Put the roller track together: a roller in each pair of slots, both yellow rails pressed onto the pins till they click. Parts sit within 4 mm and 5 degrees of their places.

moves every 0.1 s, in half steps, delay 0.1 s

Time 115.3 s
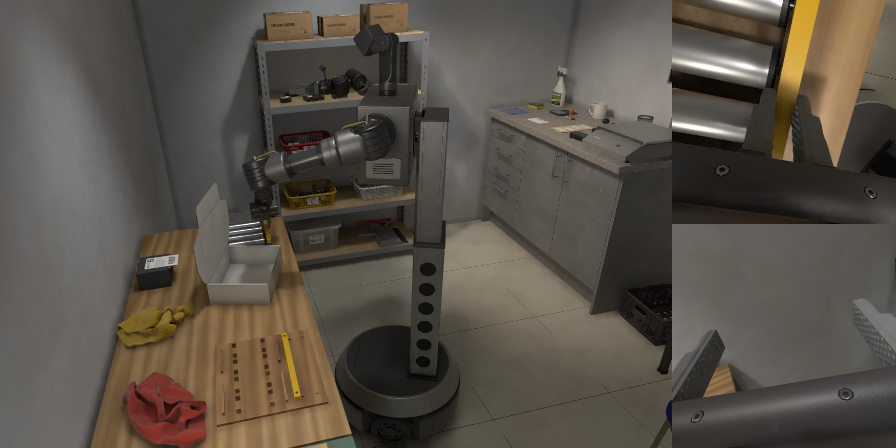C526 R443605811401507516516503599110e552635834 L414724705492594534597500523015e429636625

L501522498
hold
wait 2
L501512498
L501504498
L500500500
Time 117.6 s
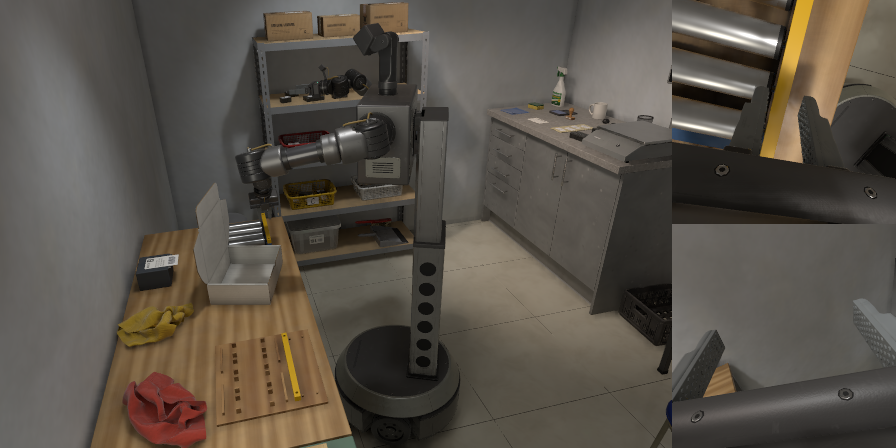C526 R443605812401507516516503599110e551635834 L416709695490594533596500528027e426625613

L516494406500462500500
L516498413500462500500
L515500417500460500500
L514502418500460500500e515496442
L512502420500460500500e514492446
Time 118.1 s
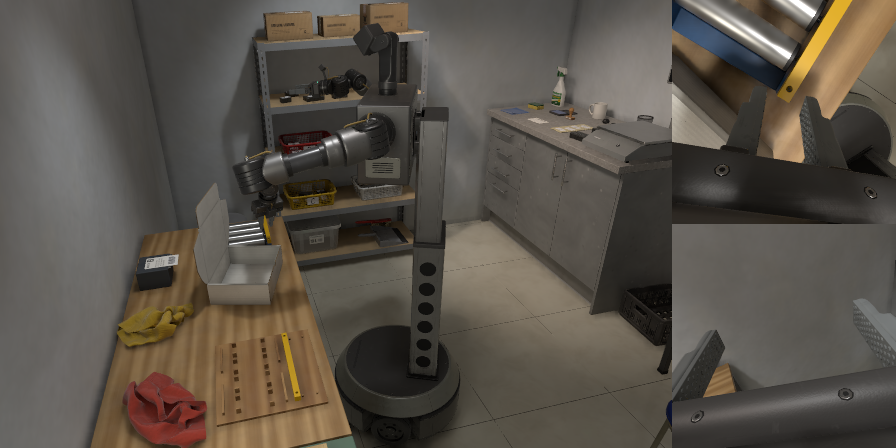C526 R443605812401507516516503599110e551635834 L421707669479594528580500560030e430625589

L511500423500460500500
L513500424500460500500
L513500429500460500500
L514502427498460499500
L513502429500460500500
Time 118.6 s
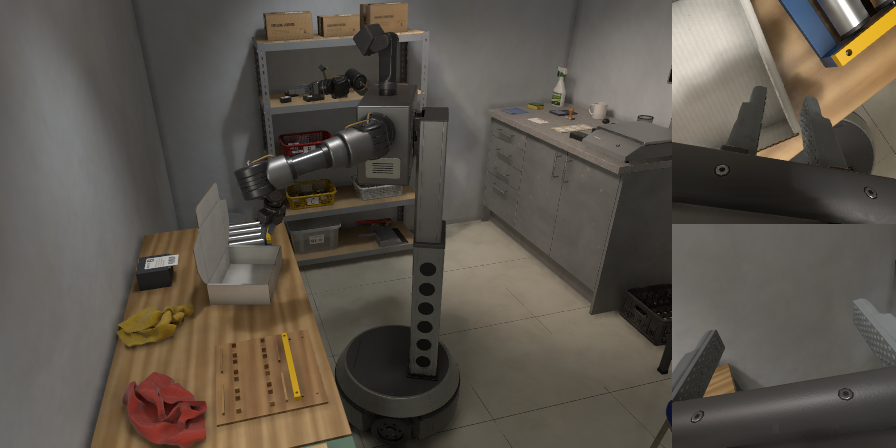C526 R443605811401507516516503599110e551635834 L424707651471593521557500582030e434624579

L513500429500460500500
L513500430500460500500
L512500432500460500500e508478477
L512500432498460499500e502470482
L512500432498460499500e503470484
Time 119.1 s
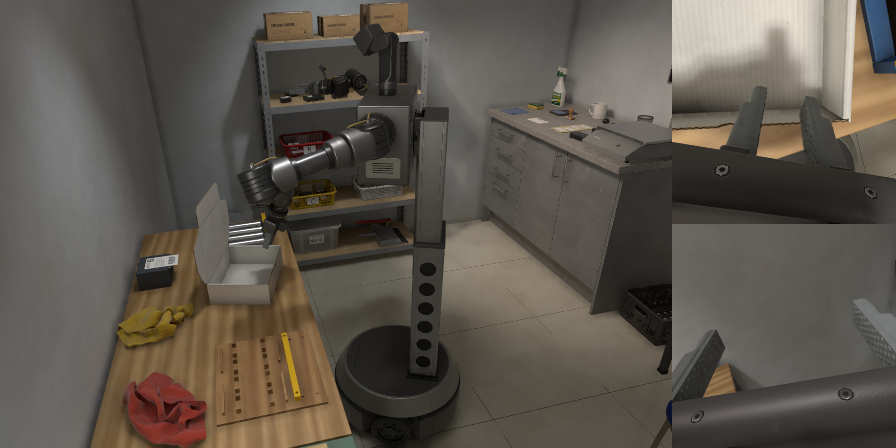C526 R443605811401507516516503599110e551635834 L427708632465593509522499598030e437620570

L511500434500460500500e507472485
L514500433500460500500e507472485
L512500432500460500500e510478482
L514500433498460499500
L513500435498460499500
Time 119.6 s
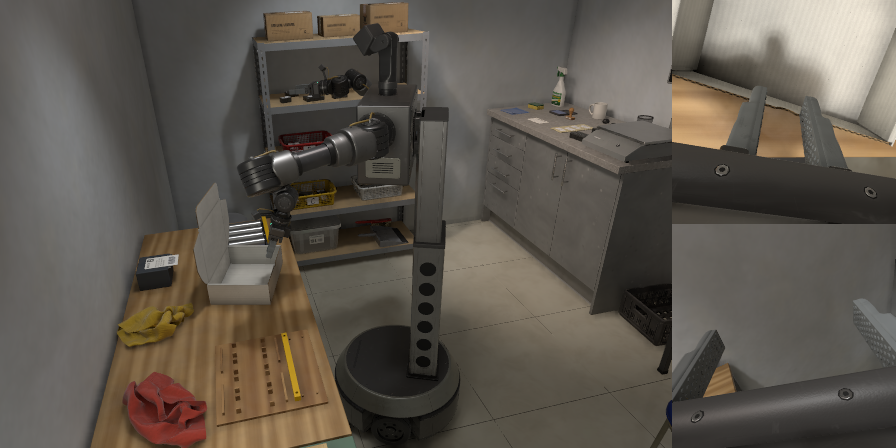C526 R443605811401507516516503599110e551635834 L430707616464593497491499600030e439615566

L514500433500460500500
L514500433500460500500e519484475
L514500433500462500500e514472477
Re502498501 L514500433498460499500e516478476
L516500434498460499500e523490470
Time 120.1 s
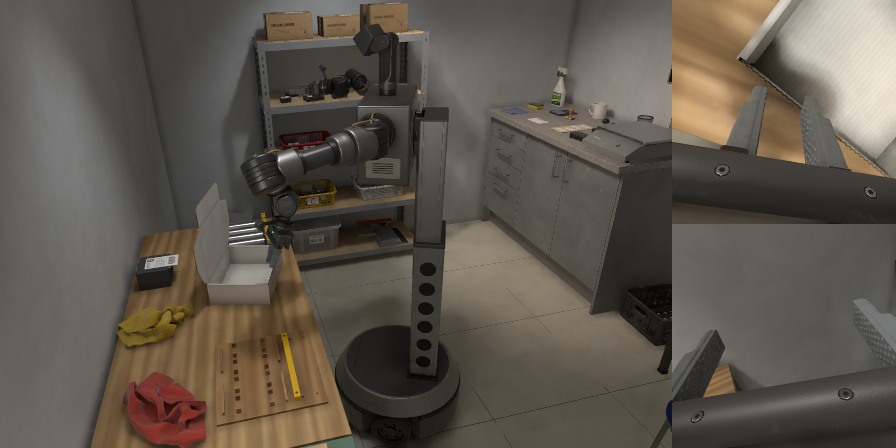C526 R443605811401507516516503599110e552635834 L434708600467593485457499590030e443611559

L516498434499460502500
L519502430500460500500
L516500432500460500500
L516500432498460499500
L516500432498460499500
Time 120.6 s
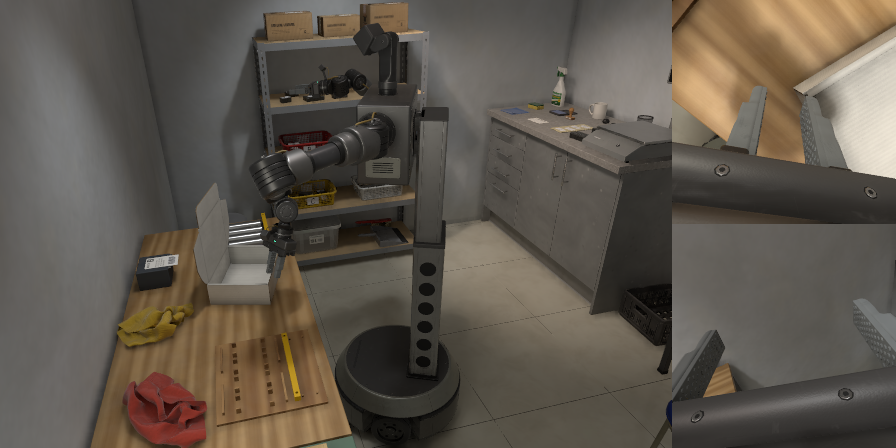C526 R443605811401507516516503599110e552635834 L438707583475593475428499570030e452610549

L516500432500460500500
L517500430500462500500
L518500428500462500500
L518500426498460499500
L520500427498460499500
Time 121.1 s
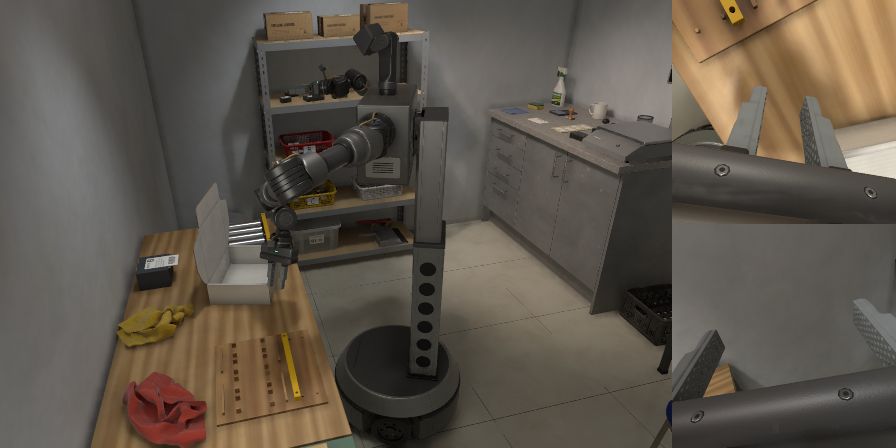C526 R443605811401507516516503599110e552635834 L442708563486593467407500538030e466609537

L519500424497460501500
L520500420499460502500
L521502417500460500500
L523504413500460500500
L523506411498460499500
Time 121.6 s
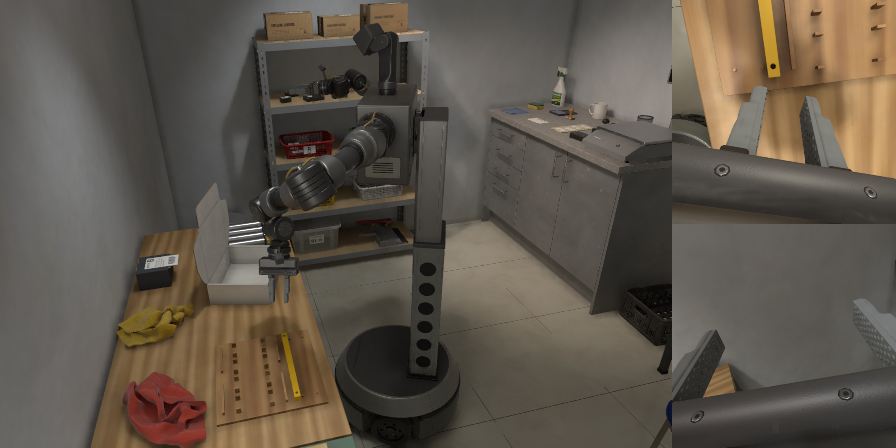C526 R443605812401507516516503599110e552635834 L447708545497593464400500507030e478610530

L523508411498464499500
L520512416500470500500
L517514430499480502500
L514514446
L508512465
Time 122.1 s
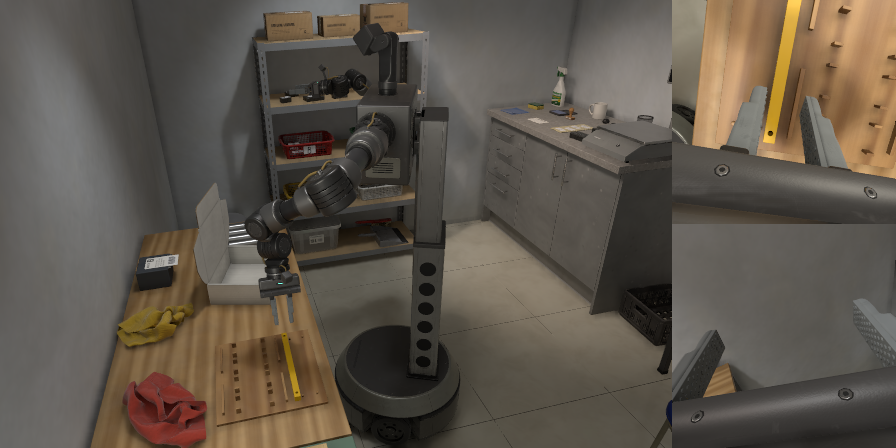C526 R443605811401507516516503599110e552635834 L452710524508593464402500478030e490611525

L503506484500500500500
hold
L499500502
hold
hold
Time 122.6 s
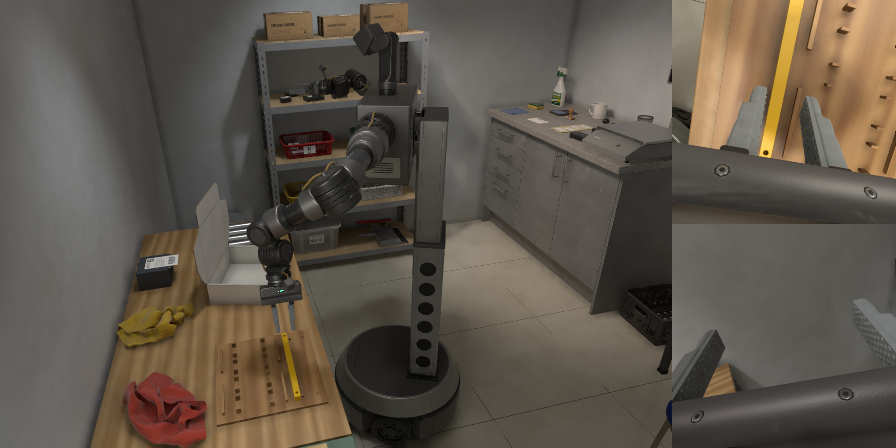C526 R443605811401507516516503599110e552635834 L453712519508593464403500477030e492612525

hold
L501522492500500500496
L504546482
L507568473
L506574470e475522513
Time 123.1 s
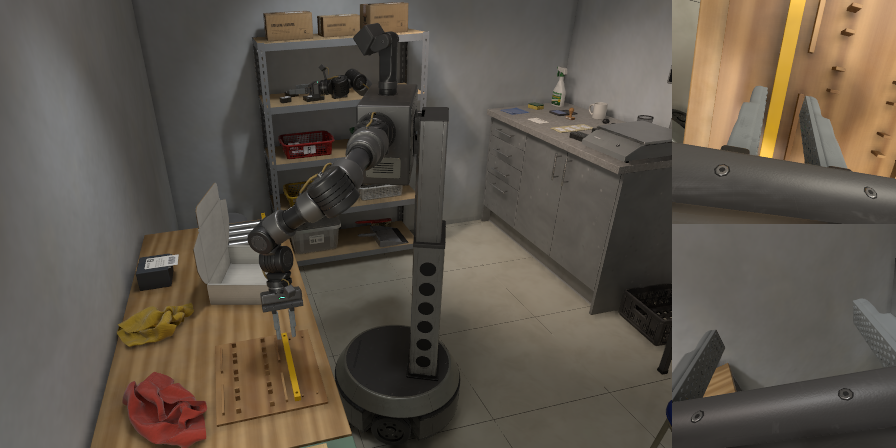C526 R443605812401507516516503599110e552635834 L454720516508593464403500477026e489613526

L506566475500500500500e477526511
L506550481
L504534487
L503526491
L503520492
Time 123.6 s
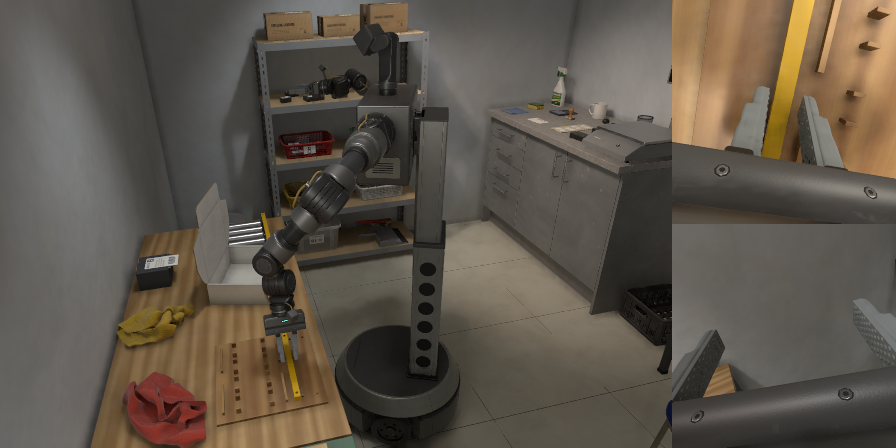C526 R443605811401507516516503599110e552635834 L455732512509593464403500477026e485617528

L503518492
L500512494
hold
L500500500
L501498503500500500474
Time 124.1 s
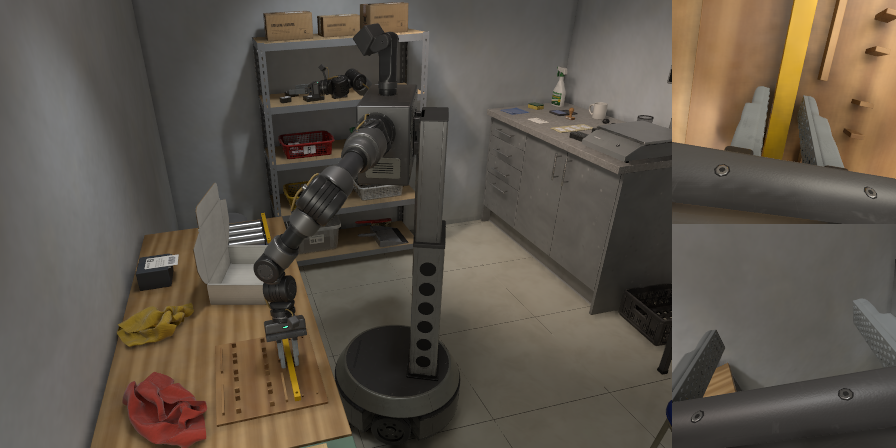C526 R443605811401507516516503599110e552635834 L456735510509593464403500477026e483619529

hold
L500500500
hold
hold
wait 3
L500482500
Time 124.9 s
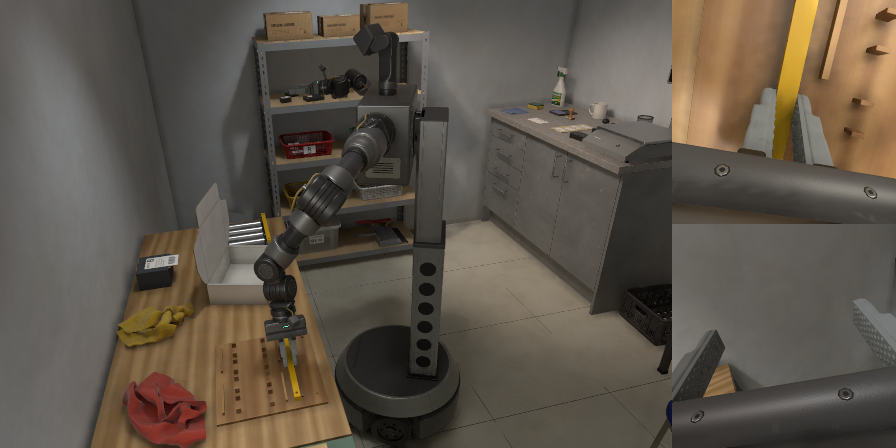C526 R443605811401507516516503599110e552635834 L456735511509593464403500477015e483619529

L500460500
L501432504
L500412513
L497402535500498500500
L493406559
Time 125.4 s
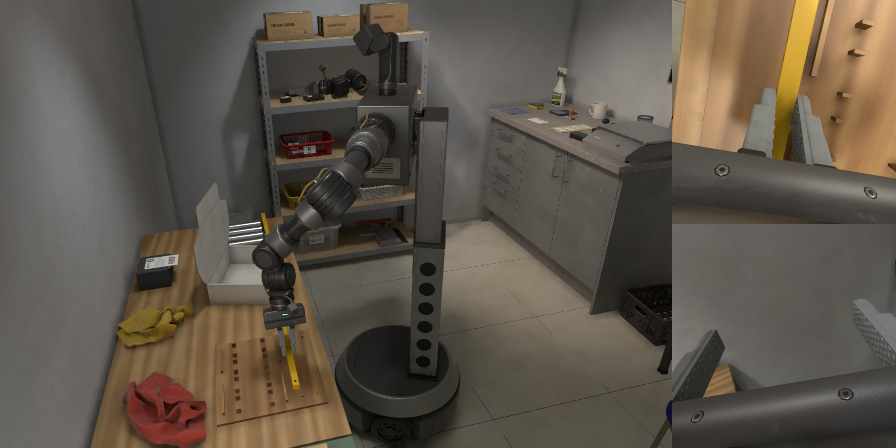C526 R443605811401507516516503599110e552635834 L456720512508593464403500477015e493613525

L491426585498494499500
L490450600498490499500
L489474602501490498500
Re502500501 L489488597501490498500e425492528
L491496598501488498500e410482537
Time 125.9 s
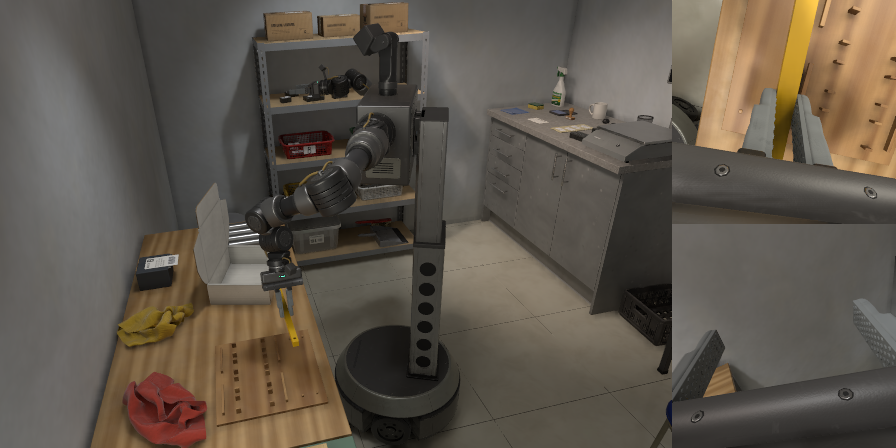C526 R443605811401507516516503599110e552635834 L453706534510593464404499471015e484612528

L490496606500486500500e399478549
L491500615501484498500e394486560
L490500619501484498500e395488568
L490500619501484498500e398484580
L490500619502484501500e400478593
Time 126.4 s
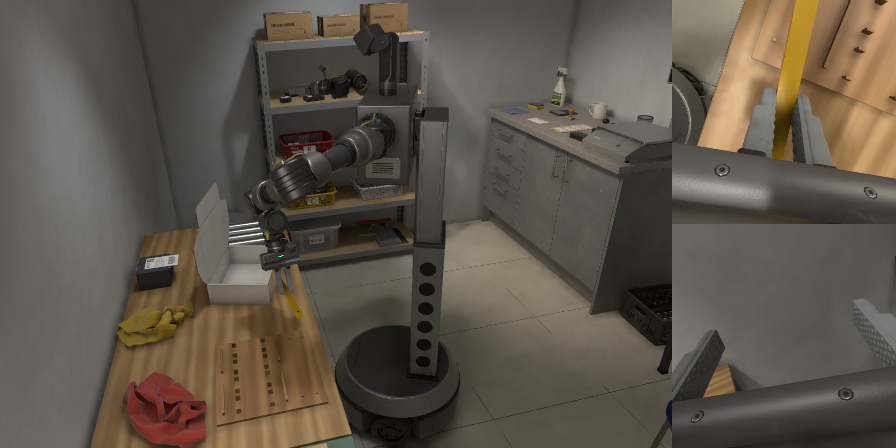C526 R443605811401507516516503599110e552635834 L451706559514593465408500460015e463608540

L490500619502484501500e405480601
L489498621500484500500e413488602
L489500621501486498500e425500604
L490502619501486498500e436504599
L490500613502488501500e448498601
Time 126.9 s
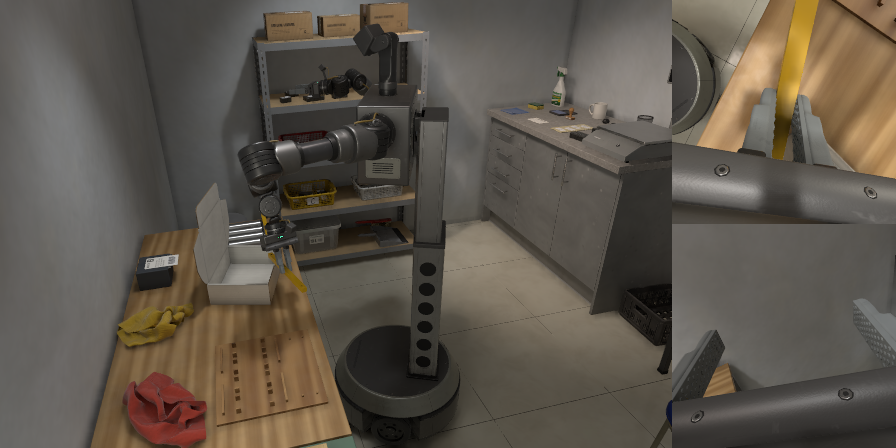C526 R443605811402507516516503599110e552635834 L448706589519593467414499448015e440605565

L491500602502490501500e455488597
L493500584502492501500e467488580
L494498563500494500500
L495500540500496500500
hold
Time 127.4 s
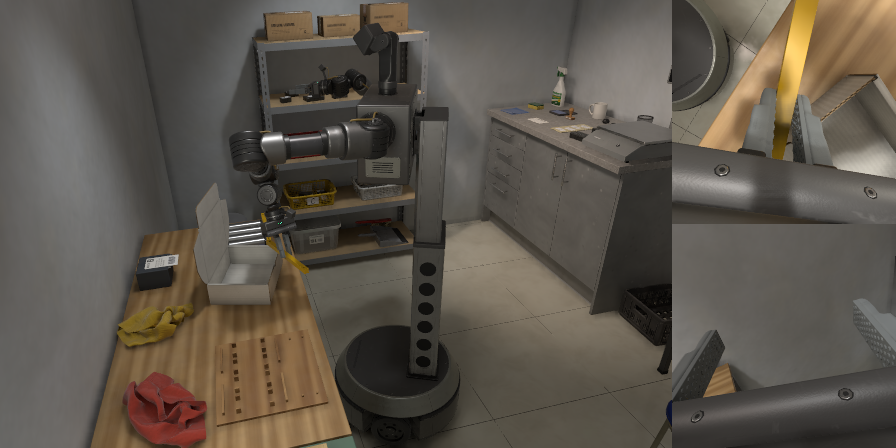C526 R443605812401507516516503599110e552635834 L446706613521593469419499441015e429604587

L499500502
L501500498
hold
hold
B501500495
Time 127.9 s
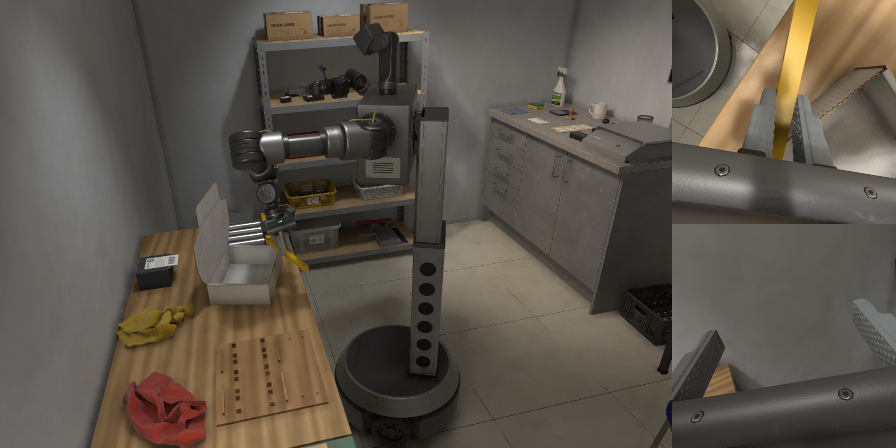C526 R443605811401507516516503599110e552635834 L446706615522593470419500441015e429604589

B501500486
B502500474
R503500503 B504500464
L501498504 B505500454
B505500446
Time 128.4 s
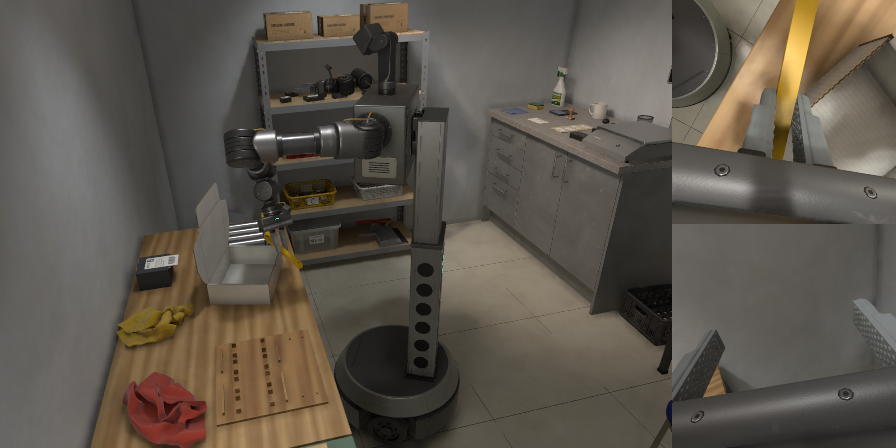C526 R454605820403507524524503597110e567635833 L439706624519593468415500448015e419604603

B506500438
R504500501 B507500432
B508500427
B508499423
L499500502 B508499422
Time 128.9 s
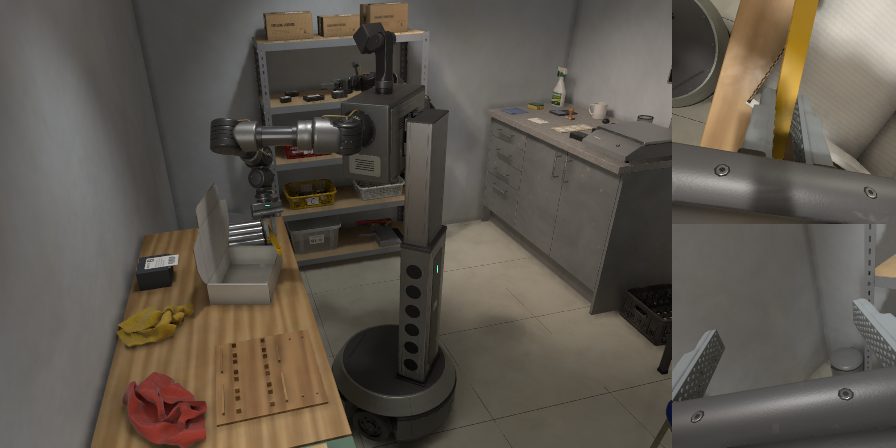C526 R490605841412507547548503588110e603636824 L427706655510593464404500471015e401604640

B508499420
R503498499 B508499421
B507499424
B507499430
B506499436
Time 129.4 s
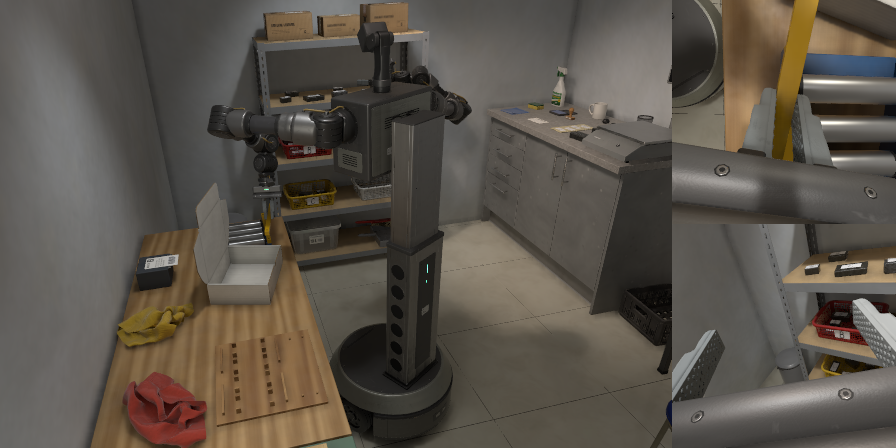C526 R537605853430507571571503570110e640636804 L422706693500593463400500500015e393604686

B506499443
R496498499 B505500450
B504500459
L499500497 B503500469
R499500497 B502500480
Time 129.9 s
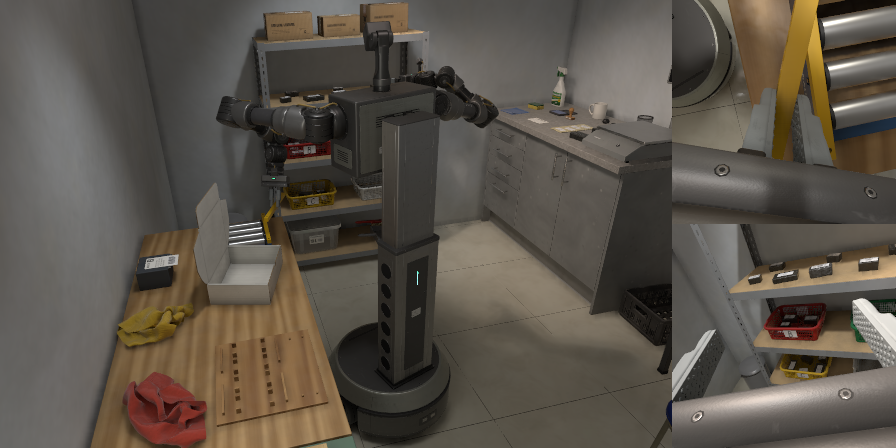C526 R568605853445507583583503555110e658635787 L425706718492593463402499519015e394604714

B501500490
R494500498 L499500497
hold
hold
hold
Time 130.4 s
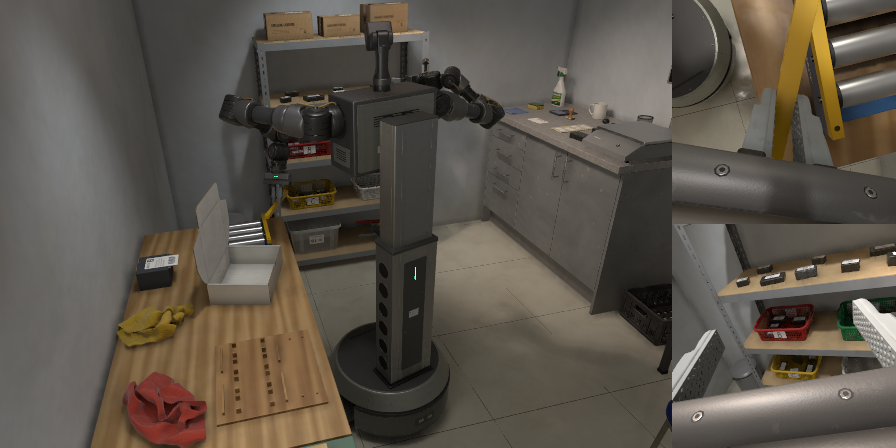C526 R571605853447507584585503553110e660635786 L425706721492593464402500522015e395604717

hold
L480500497500496500500
L455500496500490500500
L427500491500484500500
L411502487500478500500
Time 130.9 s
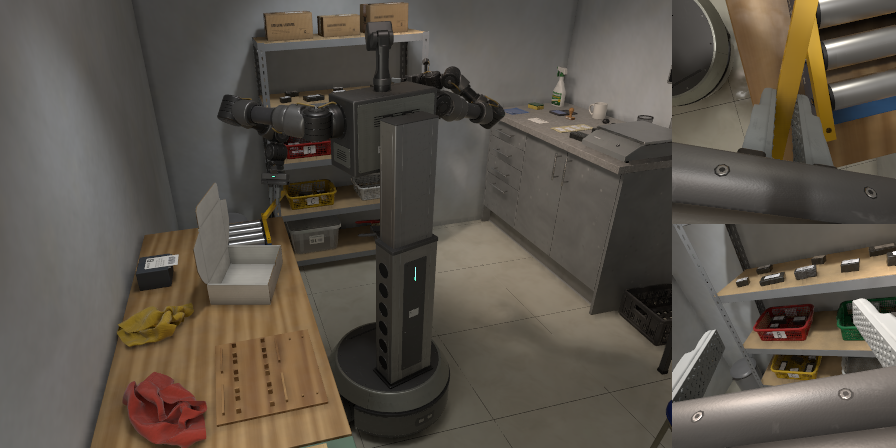C526 R572605853447507584585503553110e660635786 L422706721493593463402500519015e393604714

L400504484500472500500
L398504483502470501500e473496436
L399506481502470501500e480494447
L399506479500470500500
L399508475499472502500
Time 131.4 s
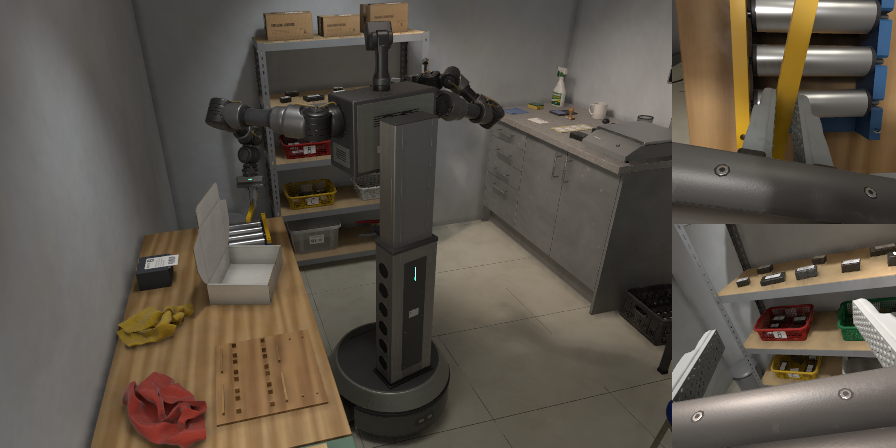C526 R571605853447507584585503553110e660635786 L395707717503593463400500492015e385603696

L401510475499476502500
L411512475499484502500
L427510478500492500500
L445506482
L460506487
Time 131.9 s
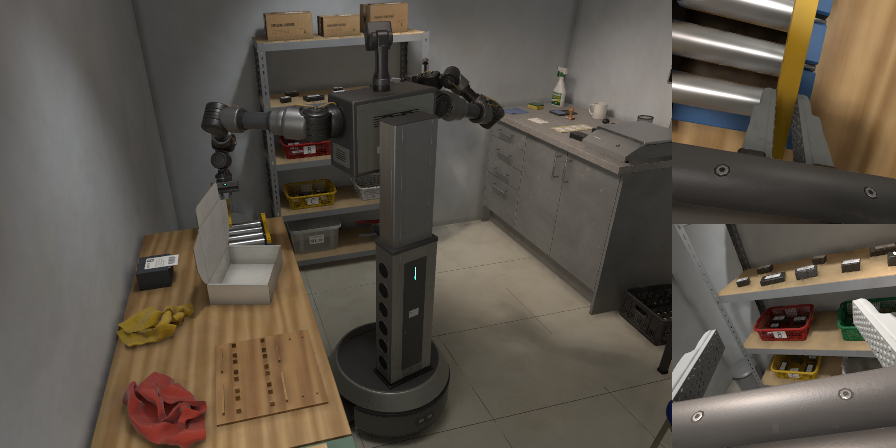C526 R571605853447507584585503553110e660635786 L373710711509593464403500477015e383606692

L477504492
hold
L500498500
hold
hold
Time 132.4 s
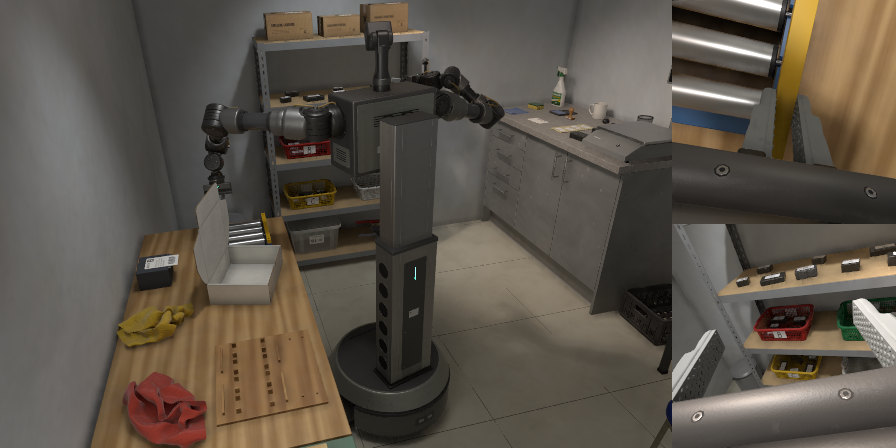C526 R571605853447507584585503553110e660635786 L369711709509593464403500477015e383607692

hold
L506508483
L509516465
L512522451500498500500e489518450
L513522449e489516452
L512522451
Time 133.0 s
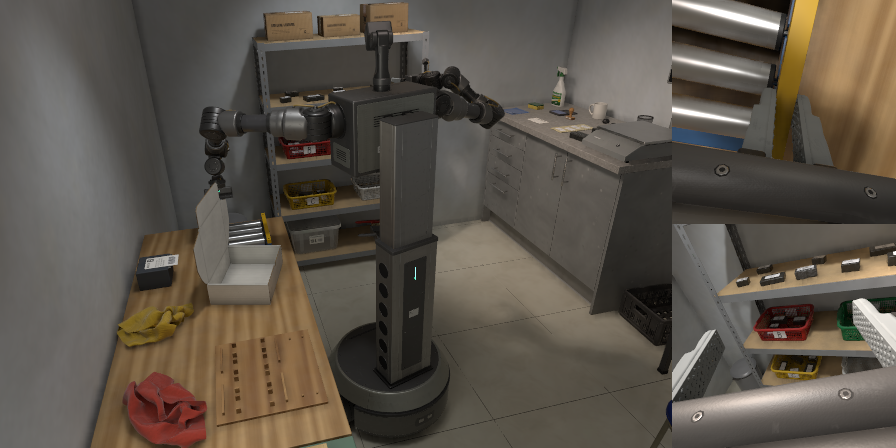C526 R571605853447507584585503553110e660635786 L371714702509593464403500477015e382608686

L509518461
L508514471
L506514481
L504518489e500518487
L501520492e501522492
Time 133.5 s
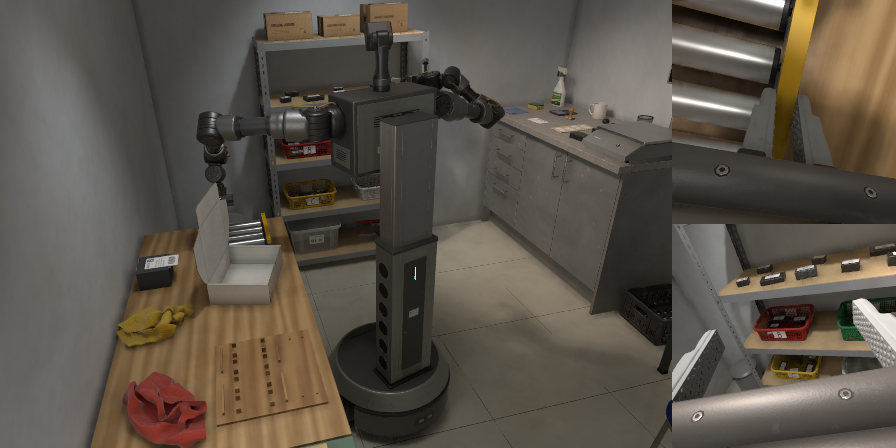C526 R571605853447507584585503553110e660635786 L373719694509593464403500477015e381612678

L499520496e501520496
L500520500e503512503
L500520500
L500518500
hold
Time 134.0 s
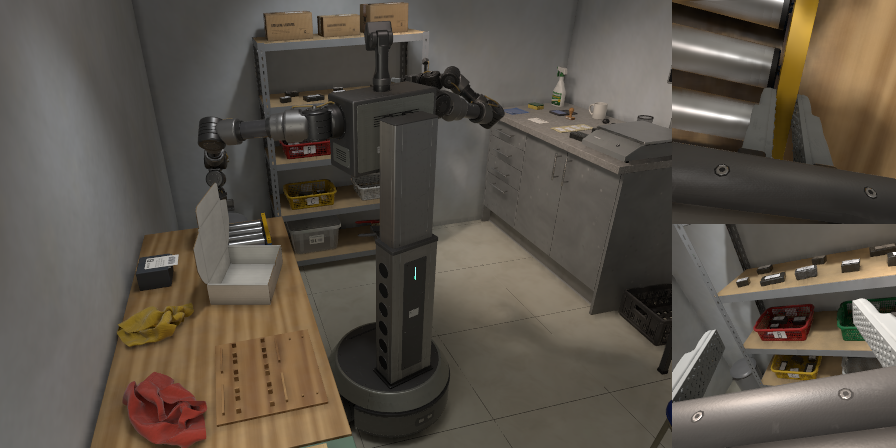C526 R571605853447507584585503553110e660635786 L373724694509593464403500476015e381615678

L500506500
hold
L500504500
hold
L500508500
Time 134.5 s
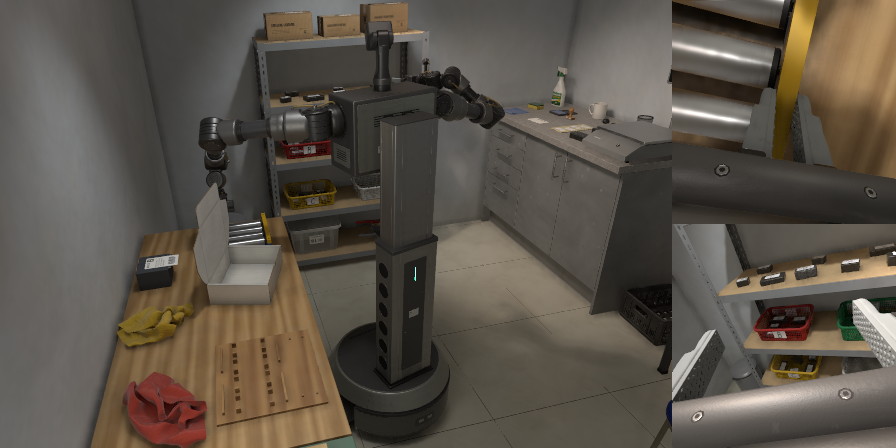C526 R571605853447507584585503553110e660635786 L373724694509593464403500477015e381616679

L500514500
L500518500
L500518500502500501500
hold
hold
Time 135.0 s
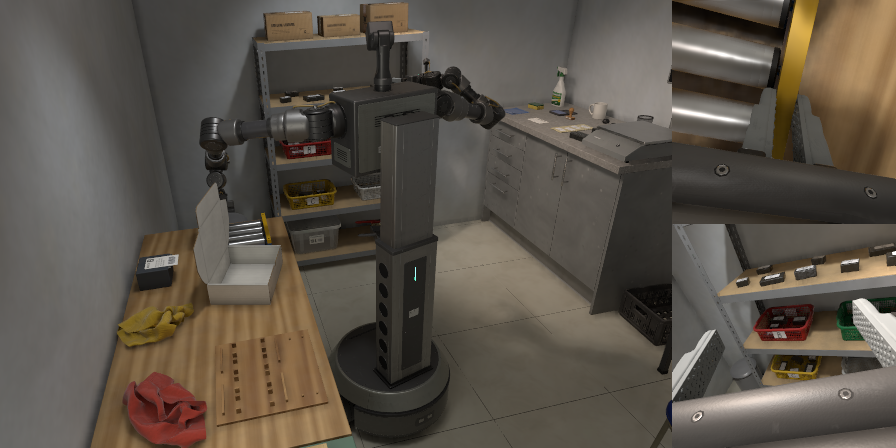C526 R572605853447507584585503553110e660635786 L373724694508593464403499477015e381617679

hold
L502510501
L502502501
L502498501
L502496501
hold
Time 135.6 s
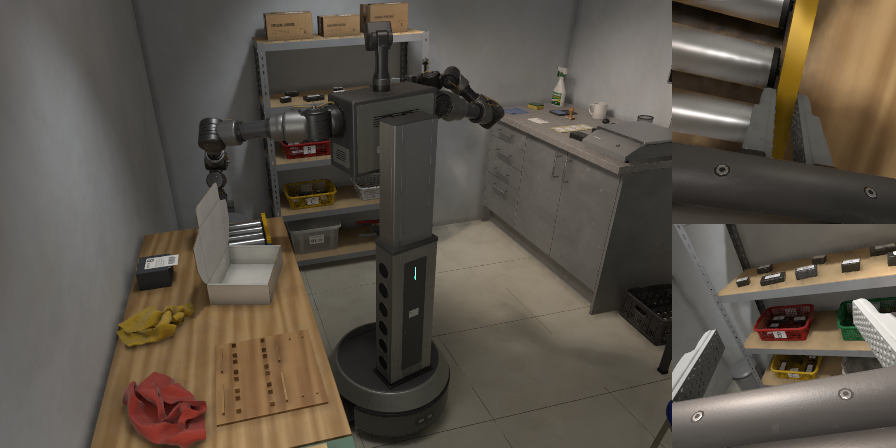C526 R571605853447507584585503553110e660635786 L373724694508593464403499477015e381616678

L502494501
hold
hold
L502496501500500500512
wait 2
L500498500
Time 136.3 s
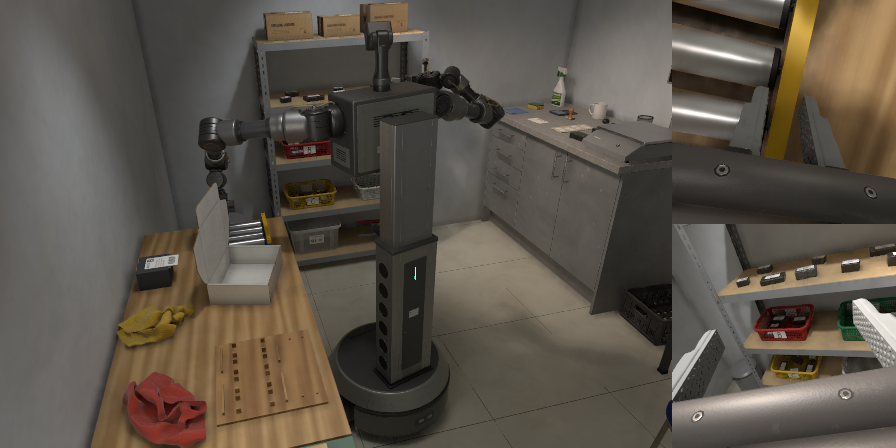C526 R572605853447507584585503553110e660635786 L373724694508593464403499477027e381616679

L497492501
L498476506
L499454515500500500507
L501434522
L513422532500500500531
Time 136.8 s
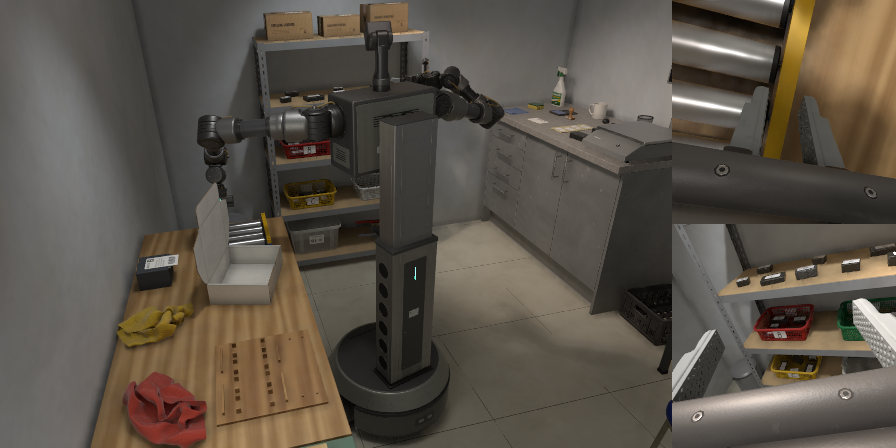C526 R571605853447507584585503553110e660635786 L372717696508593464403500477027e381614678

L532420542e499454510
L553432551500500500522e504450527
L570448555e508454540
L583464555e510470546
L589476555e512476552
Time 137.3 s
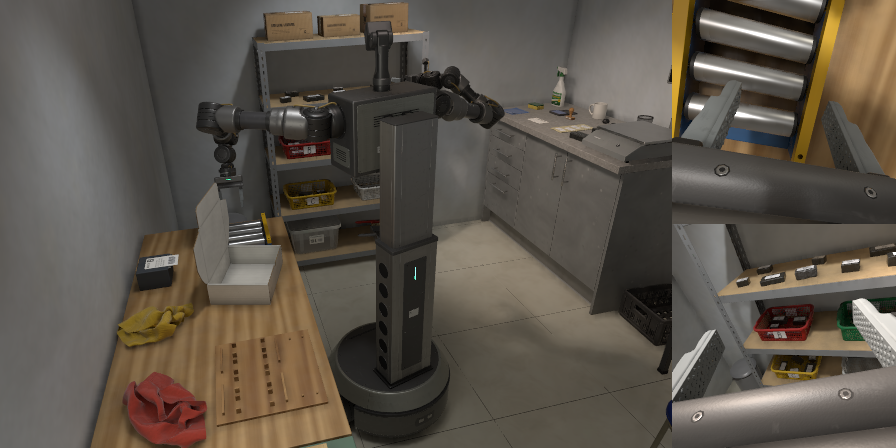C526 R571605853447507584585503553110e660635786 L384701707508593464403499477070e381602682

L585484549e515480556
L576486544e516482554
L560490535e513490542
L544492527
L528496516
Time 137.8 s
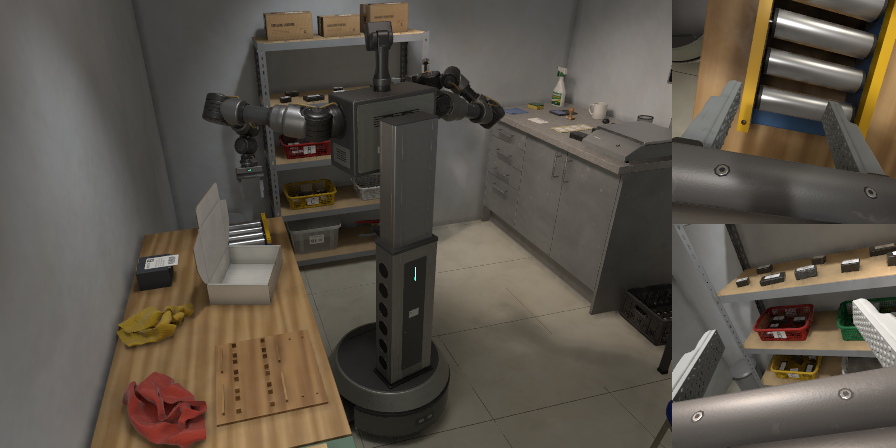C526 R571605853447507584585503553110e660635786 L404697719508593464403499477070e385597696

hold
hold
hold
L500500500
hold
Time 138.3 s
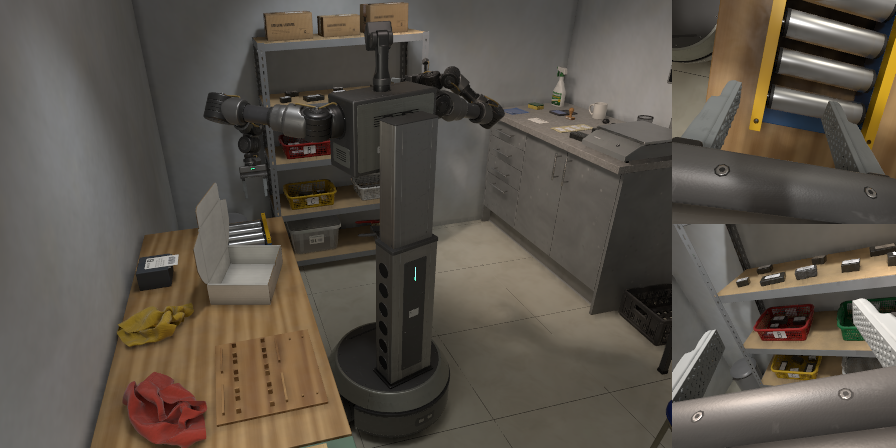C526 R571605853447507584585503553110e660635786 L405696720508593464403499477070e386597697

hold
hold
hold
hold
hold
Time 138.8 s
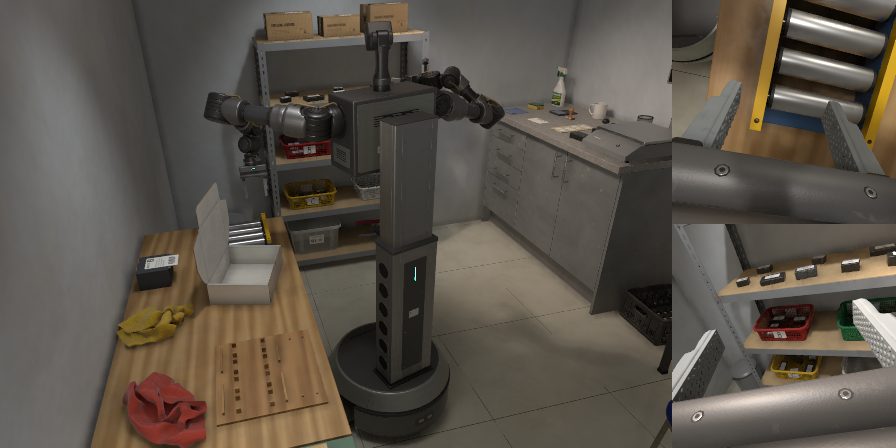C526 R571605853447507584585503553110e660635786 L405696720508593464403500477070e386597697

hold
hold
hold
hold
hold
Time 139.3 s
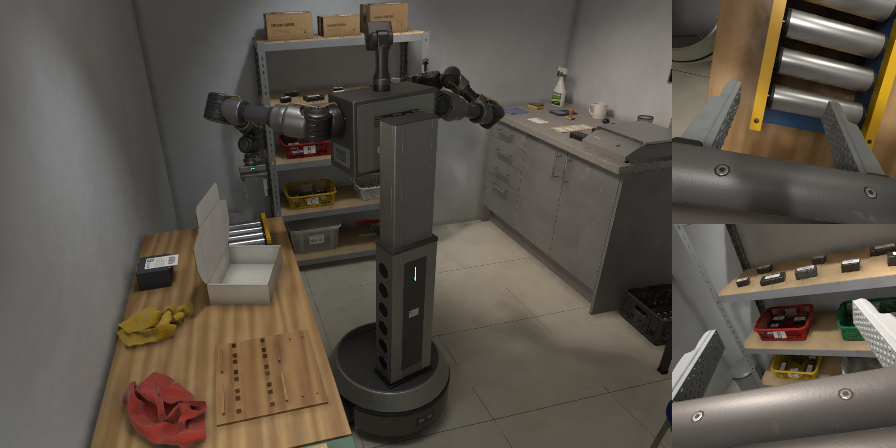C526 R571605853447507584585503553110e660635786 L405696720508593464403500477070e386597697

done
